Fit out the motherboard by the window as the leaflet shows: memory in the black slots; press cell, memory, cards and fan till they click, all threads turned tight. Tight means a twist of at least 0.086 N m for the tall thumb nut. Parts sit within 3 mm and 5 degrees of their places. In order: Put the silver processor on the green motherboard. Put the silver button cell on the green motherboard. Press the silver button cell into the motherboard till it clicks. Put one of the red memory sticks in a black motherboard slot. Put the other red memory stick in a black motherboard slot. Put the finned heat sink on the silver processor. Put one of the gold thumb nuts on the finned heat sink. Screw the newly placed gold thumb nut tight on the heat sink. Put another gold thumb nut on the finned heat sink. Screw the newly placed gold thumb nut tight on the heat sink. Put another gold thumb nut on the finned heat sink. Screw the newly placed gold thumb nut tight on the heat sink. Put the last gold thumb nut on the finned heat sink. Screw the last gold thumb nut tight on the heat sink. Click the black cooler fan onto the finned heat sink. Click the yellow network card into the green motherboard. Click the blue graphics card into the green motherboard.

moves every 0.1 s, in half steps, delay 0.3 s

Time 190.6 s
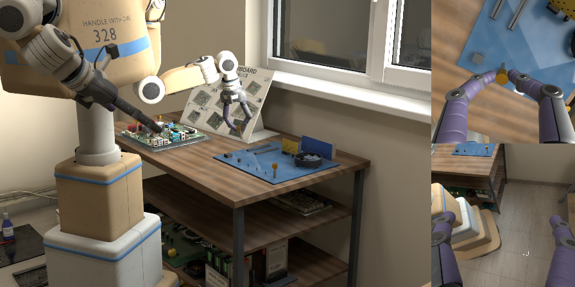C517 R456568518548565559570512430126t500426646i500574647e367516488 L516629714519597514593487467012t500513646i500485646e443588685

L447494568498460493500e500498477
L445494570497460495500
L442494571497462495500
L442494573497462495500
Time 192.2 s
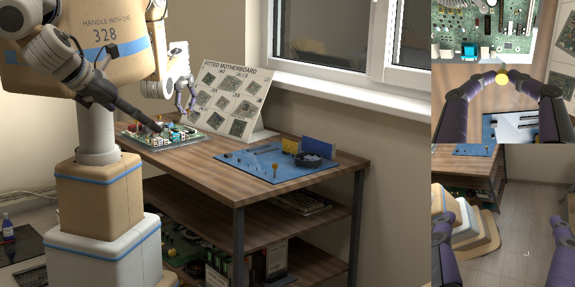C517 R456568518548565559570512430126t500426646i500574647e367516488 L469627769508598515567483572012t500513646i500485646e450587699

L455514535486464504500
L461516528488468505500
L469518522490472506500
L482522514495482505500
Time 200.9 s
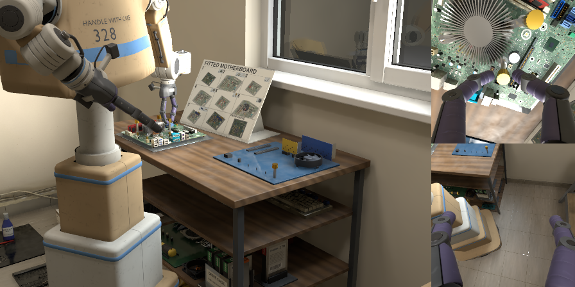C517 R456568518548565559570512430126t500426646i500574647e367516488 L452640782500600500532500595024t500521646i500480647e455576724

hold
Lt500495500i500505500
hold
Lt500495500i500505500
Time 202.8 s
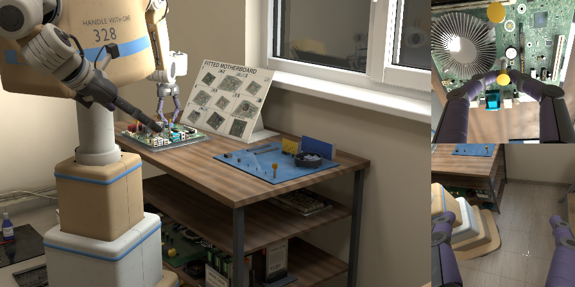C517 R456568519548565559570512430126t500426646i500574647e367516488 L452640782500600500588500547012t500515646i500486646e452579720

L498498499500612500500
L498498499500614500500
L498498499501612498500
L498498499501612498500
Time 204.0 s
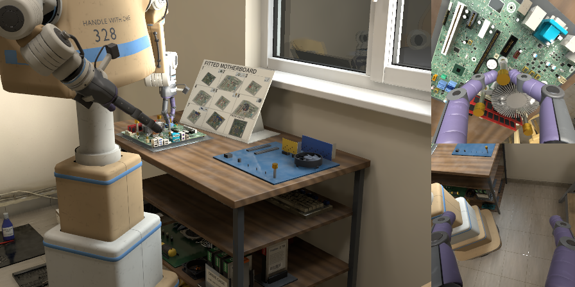C517 R456568518548565559570512430126t500426646i500574647e367516488 L453640782500600500450500413012t500515646i500486646e449581715

L498498501498614499500
L498498501500610500500
L498498501500614500500e489488524
L498498501500612500500
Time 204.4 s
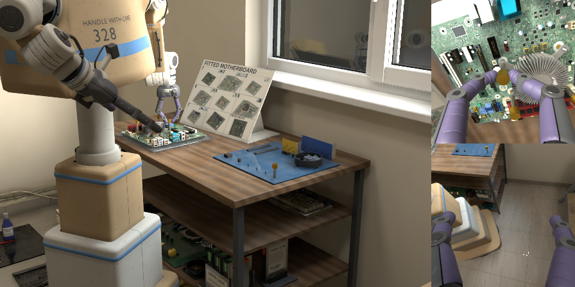C517 R456568518548565559570512430126t500426646i500574647e367516488 L452640782500600500405500469012t500514646i500486646e449581717

L498498501498612499500
L498498501498602499500
L498498501498588499500
L498498499500552500500e496496507
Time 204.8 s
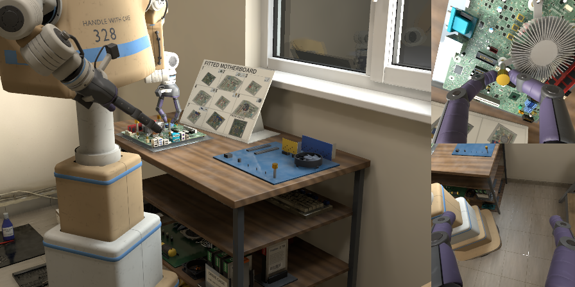C517 R456568518548565559570512430126t500426646i500574647e367516488 L452641782500600501418499557012t500514646i500486646e446578722

L498498499500520500500
L500498500
hold
Lt500489496i500517493
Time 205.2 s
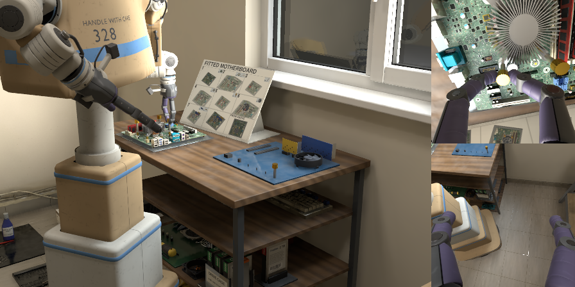C517 R456568519548565559570512430126t500426646i500574647e367516488 L452641782500600500457500590012t500514646i500486646e445576725

L498498499500496500500t500496499i500506498
L498498499500490500500t500501500i500499500
L499498502500466500500t500503500i500497500
L500498500500440500500t500504500i500496500
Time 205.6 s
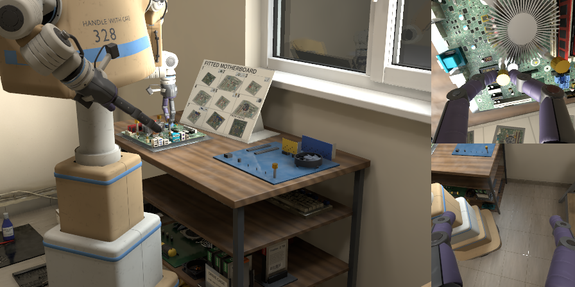C517 R456568518548565559570512430126t500426646i500574647e367516488 L452640782500600500456500590013t500515646i500486647e445576725

L500498500500412500500
L500500500500396500500i500497500
L500500500500390500500t500501500
L500498500502388501500
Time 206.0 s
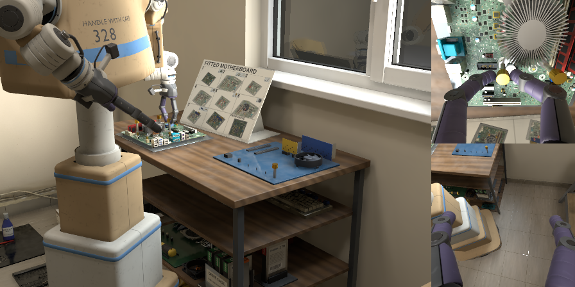C517 R456568518548565559570512430126t500426646i500574647e367516488 L452640782500600500424500565021t500519646i500482647e447578722

L500498500502386501500
L499498502500388500500
L499500502500388500500
L499498502500386500500
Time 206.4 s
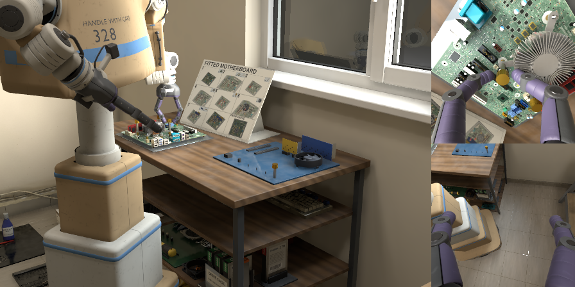C517 R456568518548565559570512430126t500426646i500574647e367516488 L452640782500600500400500490023t500520646i500480647e449580718

L500498500502388501500
L498498499502388501500
L498500499500388500500
L498498501500386500500t500501500
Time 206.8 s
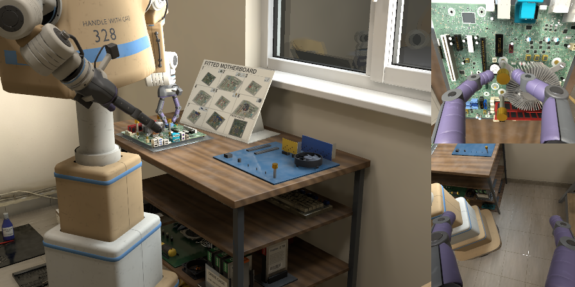C517 R456568518548565559570512430126t500426646i500574647e367516488 L452640782500600500439500420023t500520646i500480647e450581716

L499498502500386500500
L499498502500386500500
L499498502500388500500
L498498501499388502500
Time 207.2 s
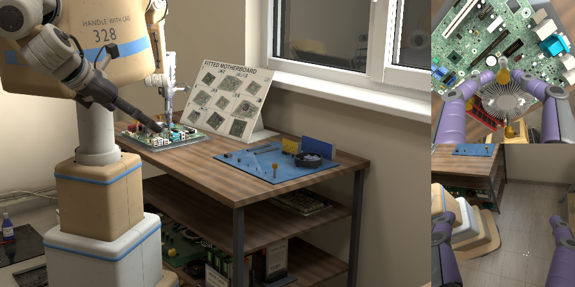C517 R456568518548565559570512430126t500426646i500574647e367516488 L452640782500600500517500402024t500521646i500480647e450582715

L498500499499388502500
L498500499500388500500
L500498500500388500500
L500498500500390500500
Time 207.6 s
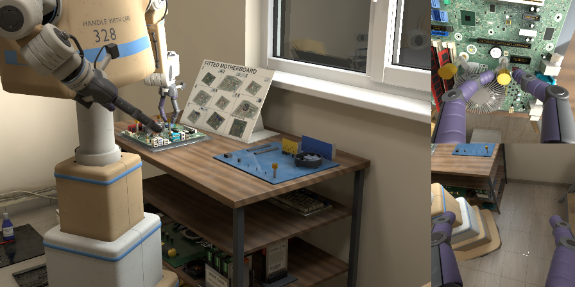C517 R456568518548565559570512430126t500426646i500574647e367516488 L452640782500600500584500445024t500521646i500480647e450581716

L498498501500390500500
L498498501499386502500
L499498502499390502500
L500498500500390500500
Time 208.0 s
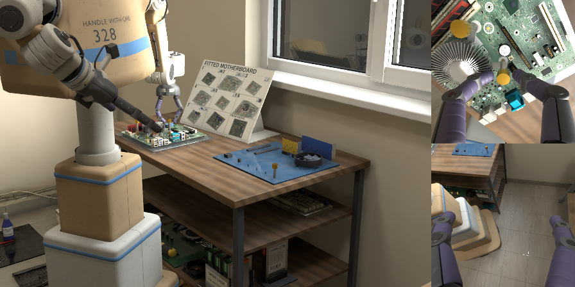C517 R456568518548565559570512430126t500426646i500574647e367516488 L452641782501600500597499525024t500521646i500480647e452580719

L500498500498398499500
L500498500498412499500e511488513
L498498499498446501500
L498498499
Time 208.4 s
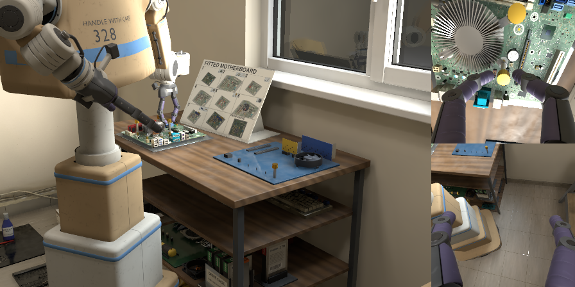C517 R456568518548565559570512430126t500426646i500574647e367516488 L452640782500600501558499581024t500521646i500480647e454578722

L500498500500498500500
hold
hold
hold
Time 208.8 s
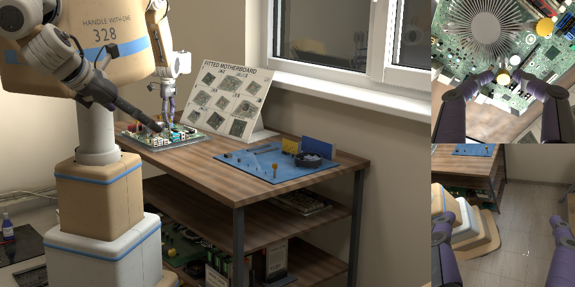C517 R456568518548565559570512430126t500426646i500574647e367516488 L452640782500600500529500596024t500521646i500480647e455576724

hold
Lt500494500i500506500
L498498501
Lt500494500i500506500
Lt500499500i500506500
Lt500496498i500506498
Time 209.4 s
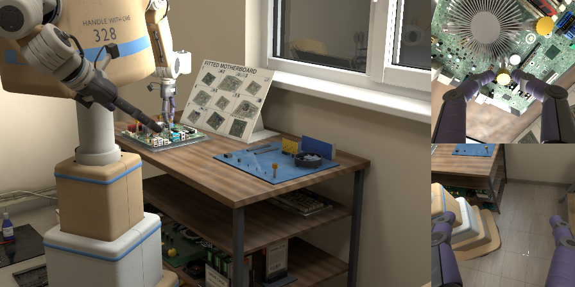C517 R456568518548565559570512430126t500426646i500574647e367516488 L452640782500600500529500596017t500517646i500484647e455576724

Lt500490496i500514494
Lt500484493i500521489
Lt500483493i500522489
L500498500500516500500i500522489
L500498500500544500500
L498498499500574500500
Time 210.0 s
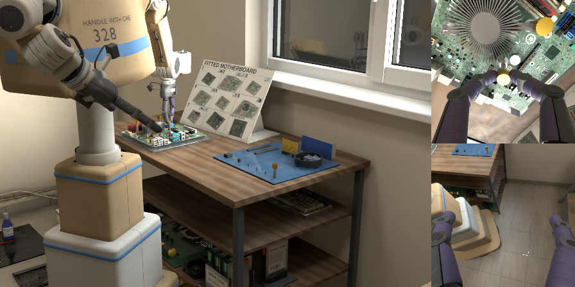C517 R456568519548565559570512430126t500426646i500574647e367516488 L452641782500600500529500596012t500515646i500486647e455576724

L498498501500598500500
L498498501500608500500
L498498499501612498500
L498498499501614498500
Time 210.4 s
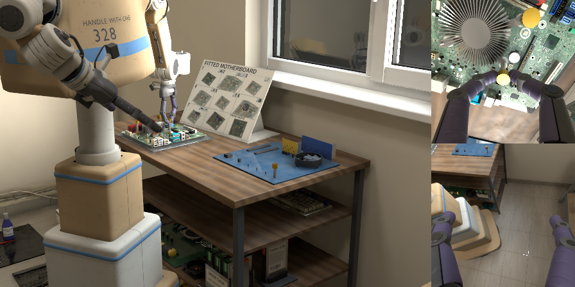C517 R456568519548565559570512430126t500426646i500574647e367516488 L452641782500600500563501578012t500515646i500486646e453578722

L498498499501614498500
L498498499500614500500
L498498499500610500500
L498498501501614498500
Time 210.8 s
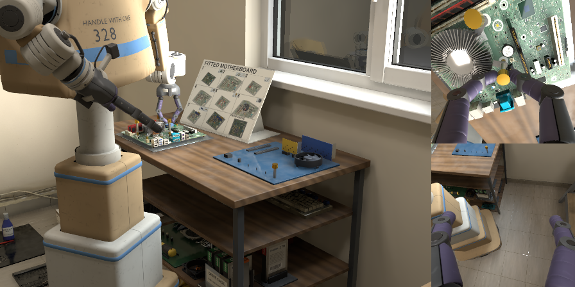C517 R456568519548565559570512430126t500426646i500574647e367516488 L452641782500600499600500506012t500515646i500486646e451580718

L498498501501614498500
L498498499501612498500
L498498499501610498500
L498498501500614500500
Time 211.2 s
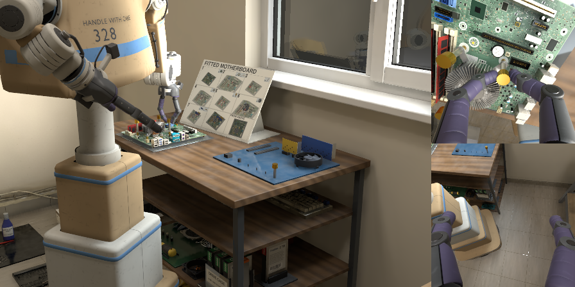C517 R456568518548565559570512430126t500426646i500574647e367516488 L452641782499600500572500431012t500515646i500486646e450581716

L498498501500612500500
L498498501500612500500
L498498501499614498500
L498498501498612499500
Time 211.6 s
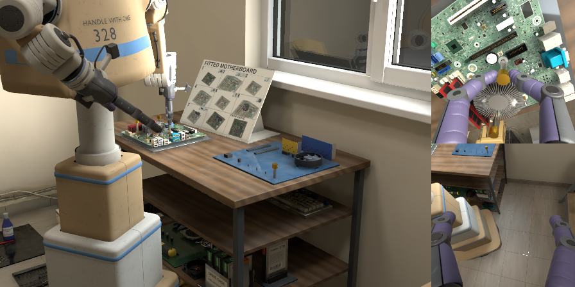C517 R456568518548565559570512430126t500426646i500574647e367516488 L452641782499600500499500400012t500515646i500486646e449582715

L498498499500614500500
L498498499500614500500
L498498501498612499500
L498498501498612499500
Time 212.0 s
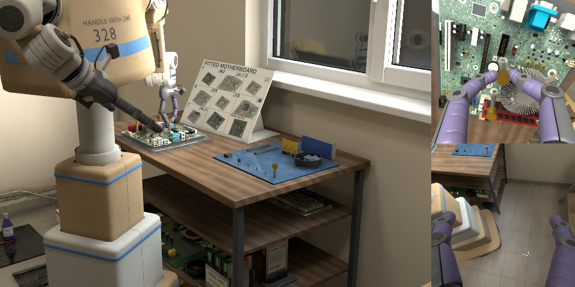C517 R456568518548565559570512430126t500426646i500574647e367516488 L452641782499600500426499433012t500515646i500486646e449581716

L498498501499612498500e491488524
L498498501500612500500
L498498499500612500500
L498498499498606499500
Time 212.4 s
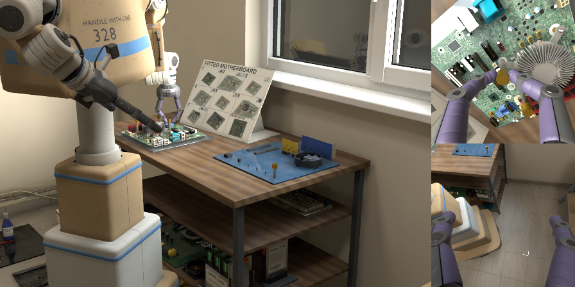C517 R456568518548565559570512430126t500426646i500574647e367516488 L452641782499600500400499509012t500514646i500486647e448579719

L498498499498598499500
L498498499498570499500e492492514
L498498499500536500500
hold
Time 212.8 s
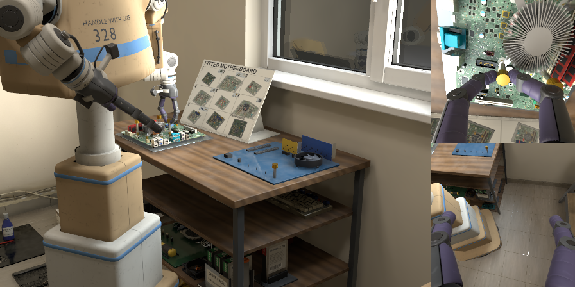C517 R456568519548565559570512430126t500426646i500574647e367516488 L452641782500600500436500577012t500514646i500486646e445577724

hold
L498498499498496499500t500488495i500518492
L498498499498488499500t500496499i500506498
L500498500500466500500t500501500i500499500
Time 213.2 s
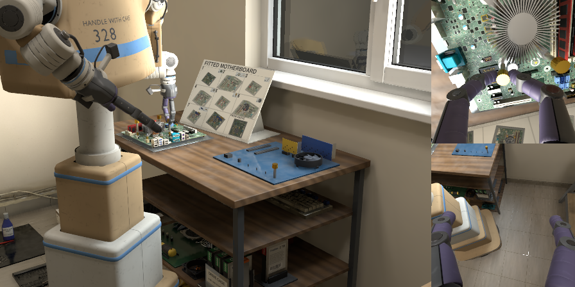C517 R456568519548565559570512430126t500426646i500574647e367516488 L452641782500600500457499590012t500514646i500486646e444576724

L500498500500438500500t500503500i500497500
L500498500500412500500t500505500i500496500
L500498500502398501500t500505500i500496500
L500498500502388501500t500503500
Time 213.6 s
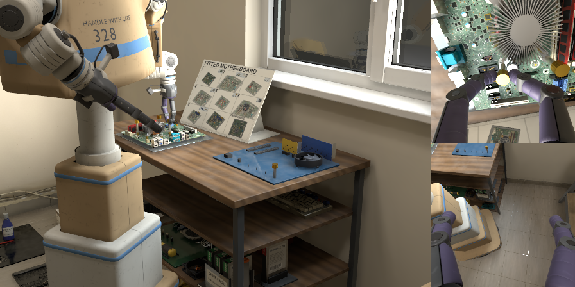C517 R456568519548565559570512430126t500426646i500574647e367516488 L452641782500600500442500581015t500516646i500484647e446577723

L499498502500388500500
L500498500500390500500
L500498500500390500500
L500500500502388501500
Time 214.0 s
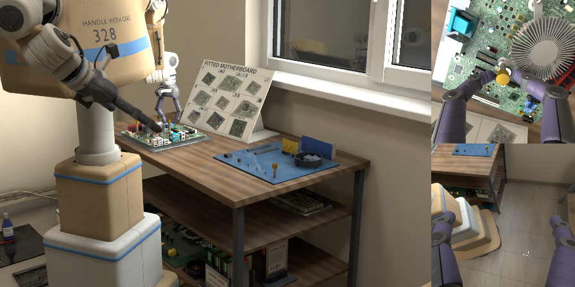C517 R456568518548565559570512430126t500426646i500574647e367516488 L452641782500600500402500519024t500521646i500480647e448580719

L499500502502388501500
L499498502500388500500
L499498502500390500500
L498498501500388500500
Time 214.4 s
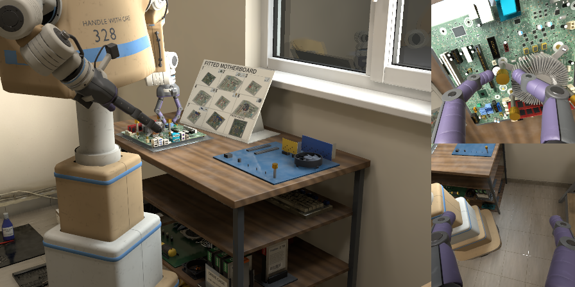C517 R456568518548565559570512430126t500426646i500574647e367516488 L452641782500600500419500442025t500521646i500480647e449581716

L498498501500390500500
L498498499500386500500
L500500500499390502500
L500500500499390502500
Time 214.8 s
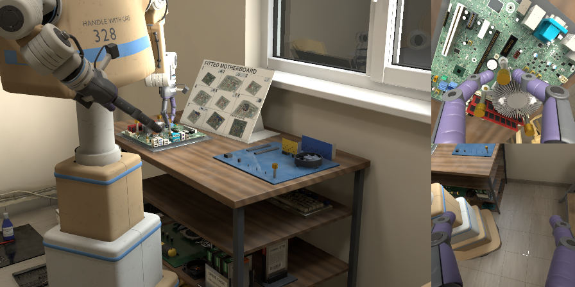C517 R456568518548565559570512430126t500426646i500574647e367516488 L452641782500600500488500401025t500521646i500480647e450582715

L499498502500390500500
L498498501500390500500
L498498501500390500500
L498498499500388500500
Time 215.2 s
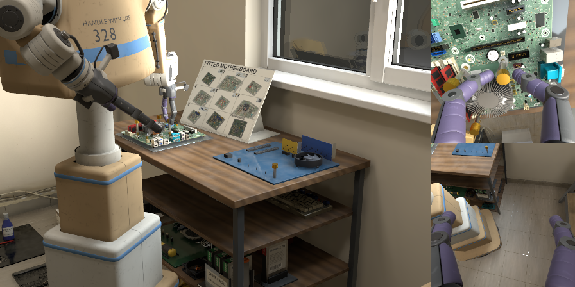C517 R456568518548565559570512430126t500426646i500574647e367516488 L452641782500600500556500417025t500521646i500480647e450581715

L500498500499390502500
L500498500499388502500
L499498502500390500500
L498498501500388500500
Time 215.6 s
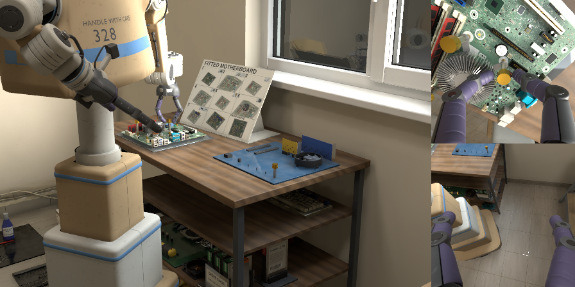C517 R456568518548565559570512430126t500426646i500574647e367516488 L452641782501600500599499484025t500521646i500480647e451580717

L498500499498392501500
L500498500498396501500
L500498500500414500500e509492511
L500498500500448500500
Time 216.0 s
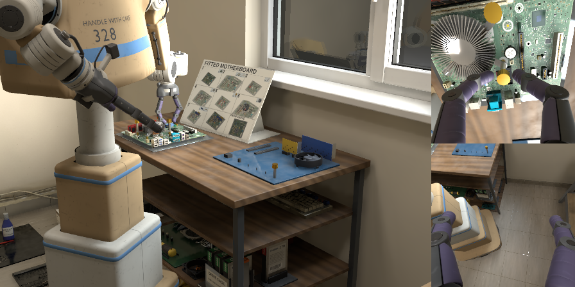C517 R456568518548565559570512430126t500426646i500574647e367516488 L452641782500600501573499569025t500521646i500480647e454577723

hold
hold
hold
L498498499500500500500t500494500i500506500
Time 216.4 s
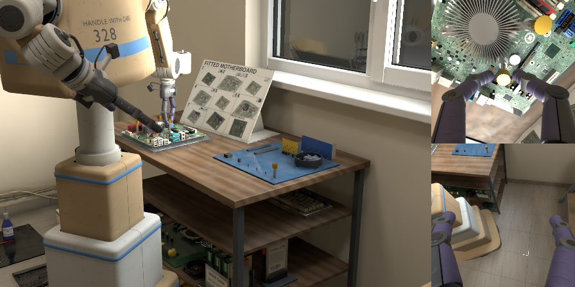C517 R456568519548565559570512430126t500426646i500574647e367516488 L452641782500600500530500595025t500521646i500480647e455576724

hold
Lt500494500i500506500
Lt500499500i500506500
Lt500495498i500507498
Lt500486494i500519491
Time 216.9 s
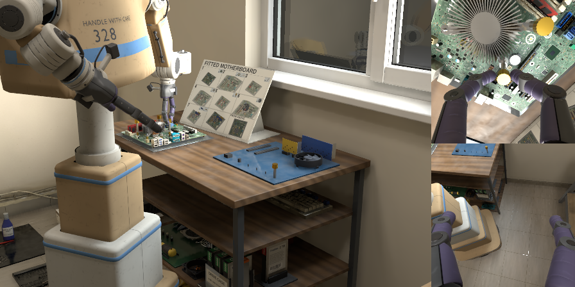C517 R456568518548565559570512430126t500426646i500574647e367516488 L452641782500600500529500596016t500517647i500484647e455576724

Lt500477489i500530483
Lt500475487i500533480
L499498502500516500500
L499498502500544500500
L500498500500574500500
L500498500500596500500
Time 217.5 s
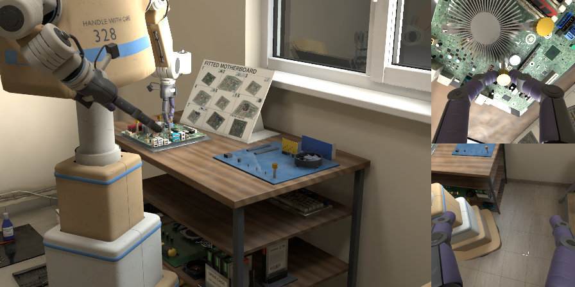C517 R456568519548565559570512430126t500426646i500574647e367516488 L452641782500600500529500596011t500515646i500487646e455576724

L498498499500608500500
L498498499500610500500
L498498499501614498500
L498498499501612498500
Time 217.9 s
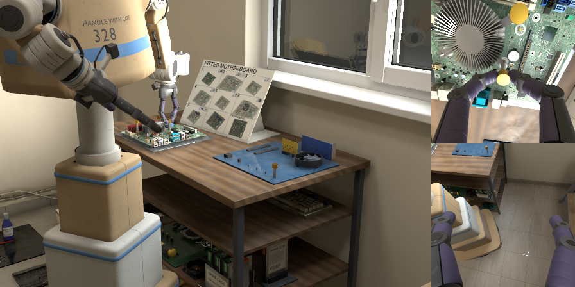C517 R456568519548565559570512430126t500426646i500574647e367516488 L452641782499600500577501564011t500514646i500487646e452579721

L498498499501612498500
L498498499501610498500
L498498499500610500500
L498498499500610500500
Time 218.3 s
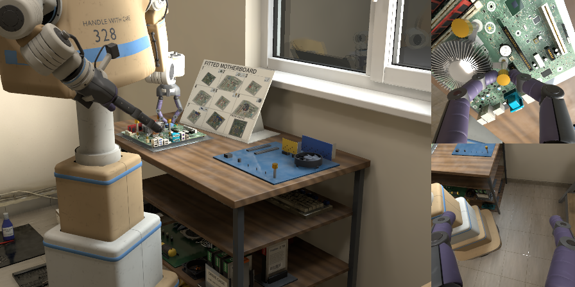C517 R456568519548565559570512430126t500426646i500574647e367516488 L452641782499600500599501486011t500514646i500487646e450581717

L498498499501612498500
L498498499501612498500
L498498499500612500500
L498498499498612499500
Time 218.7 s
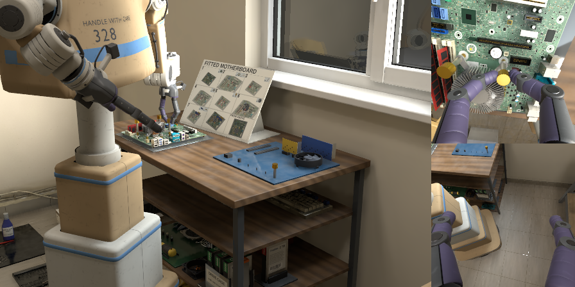C517 R456568519548565559570512430126t500426646i500574647e367516488 L452641782499600500559500419011t500514646i500487646e450582715

L498498499498614499500
L498498501499612498500
L498498501501612498500
L498496501500614500500
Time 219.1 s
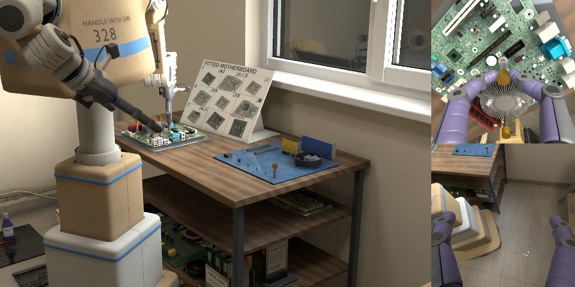C517 R456568518548565559570512430126t500426646i500574647e367516488 L453641782499600500480500402011t500514646i500487646e449582715

L498498501500610500500
L498498501498610499500e495490519
L498498501498612499500
L498498501500612500500
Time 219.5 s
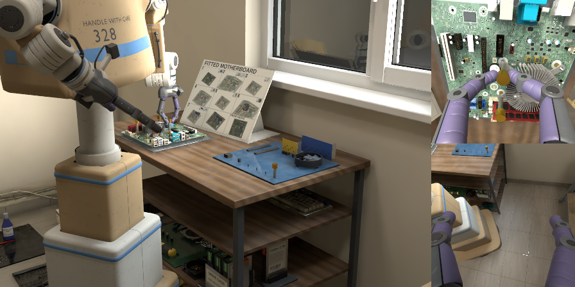C517 R456568518548565559570512430126t500426646i500574647e367516488 L453641782499600500415500447011t500514646i500487646e449581716

L498498501501612498500
L498498501498610499500
L498498501498608499500
L498498501500598500500
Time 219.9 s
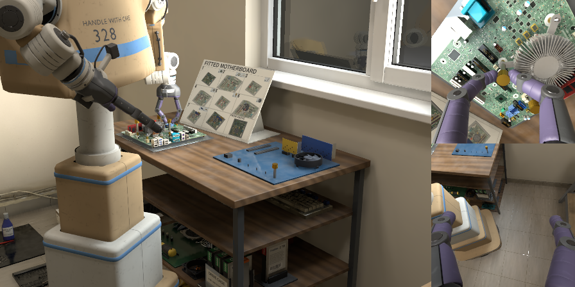C517 R456568518548565559570512430126t500426646i500574647e367516488 L452641782499600501403499526011t500514646i500487646e447579720

L499496502500574500500
L499496502498534499500
hold
hold
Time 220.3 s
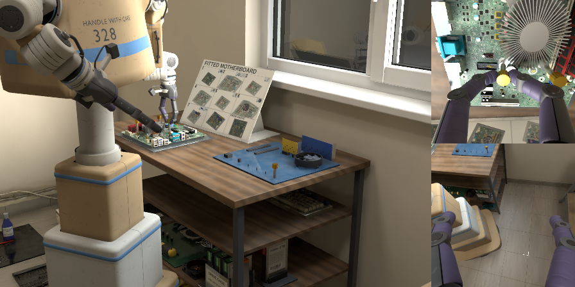C517 R456568518548565559570512430126t500426646i500574647e367516488 L452641782499600501446499584011t500514645i500487646e444577724

Lt500483492i500526486
Lt500494498i500509497
Lt500501500i500499500
Lt500503500i500497500
